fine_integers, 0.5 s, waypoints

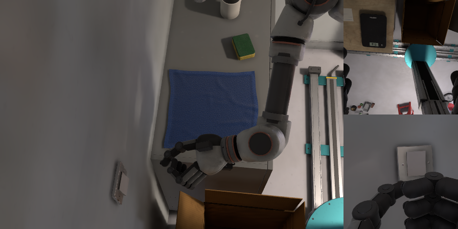R 730 19 1232, 91 13 -40, -14 99 0, 0, tips 0 0 145, 23 11 108, 0 11 108, -23 11 108. L 469 305 1403, 0 0 -100, 0 -100 0, 126, tips 0 76 145, 23 -74 147, 0 -74 147, -23 -74 147. Camera 611 321 2142, 12 -42 -90, -99 -12 -8
72962,1891,123236,-1391,19837,912,0,0,11,14521,2303,1090,10797,0,1092,10835,-2303,1090,10798,46900,30511,140285,-31412,-22,-7,12610,0,7572,14487,2303,-7407,14654,0,-7407,14654,-2303,-7407,14654

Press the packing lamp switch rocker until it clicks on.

74145,2842,122367,-1474,19158,944,0,0,-28,14546,2303,1101,10790,0,1080,10842,-2303,1101,10790,46848,30465,140307,-31421,-24,-6,12610,0,7571,14487,2303,-7407,14654,0,-7407,14654,-2303,-7407,14654
